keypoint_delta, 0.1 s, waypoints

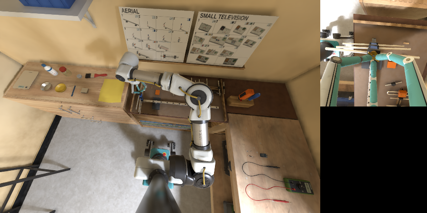R -154 707 396, 0 100 0, 52 0 86, 8, tips 0 -11 197, 11 6 198, -7 4 196. Base. Camera 934, 0 93 36, 100 0 0

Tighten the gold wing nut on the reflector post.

R498491507522500502478500498t500502499i496498500m500500501 B500500500
